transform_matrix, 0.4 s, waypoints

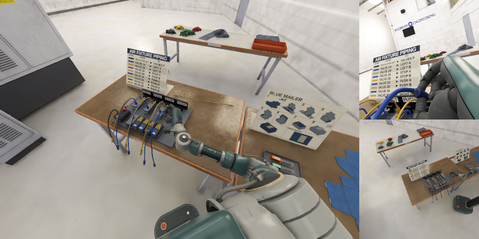R 582 -134 1071, 84 41 -35, 54 -68 50, 0, tips 14 37 104, 19 58 108, 6 44 67, -10 40 61, -20 37 57. Base. Head -23 50. Camera 123 -33 1562, 59 -25 -77, -39 -92 0
matrix: 0.040 0.536 0.843 0.582 0.606 -0.684 0.406 -0.134 0.794 0.495 -0.352 1.071; gripper: 0.000; thumb: 0.014 0.037 0.104; index: 0.019 0.058 0.108; middle: 0.006 0.044 0.067; ring: -0.010 0.040 0.061; little: -0.020 0.037 0.057
base: 0.000 0.000 0.000
head: -0.398 0.880

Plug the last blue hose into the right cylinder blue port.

matrix: 0.278 0.651 0.706 0.602 0.404 -0.746 0.529 -0.200 0.871 0.138 -0.471 1.001; thumb: 0.021 0.057 0.091; index: 0.023 0.036 0.091; ring: -0.010 0.041 0.060; little: -0.019 0.037 0.057
head: -0.397 0.878
